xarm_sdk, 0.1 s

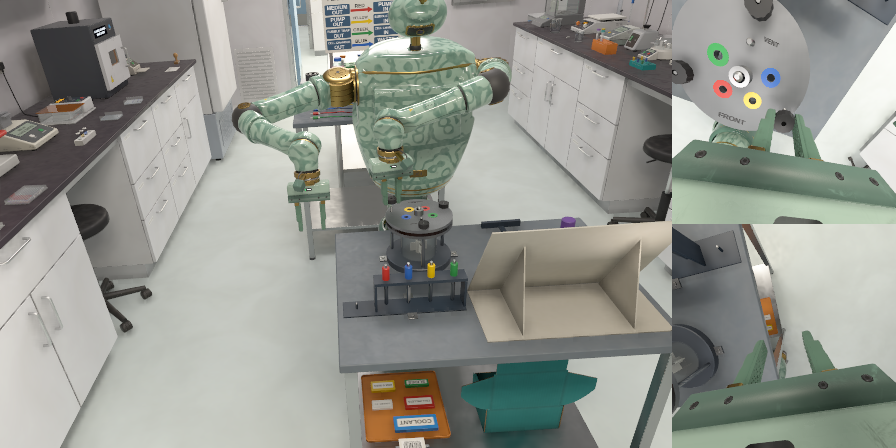R 480 -349 146, 20 0 -98, 0 -100 0, 50. L 429 -125 181, 1 1 -100, 16 -99 0, 25. Base. Camera 1685 -284 821, -87 0 -49, 4 100 -7
right.set_servo_cartesian([480.2, -348.6, 145.7, -179.8, -11.7, 0.1])
right.set_gripper_position(387)
left.set_servo_cartesian([429.0, -124.8, 181.2, -179.8, -0.8, 9.0])
left.set_gripper_position(193)
base.move(0.0, 0.0, 0.0)

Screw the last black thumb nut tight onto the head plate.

right.set_servo_cartesian([480.3, -348.4, 145.8, -179.8, -11.7, 0.1])
left.set_servo_cartesian([429.1, -125.0, 177.9, -180.0, -0.5, 9.0])
left.set_gripper_position(0)
base.move(0.0, -0.1, 0.0)
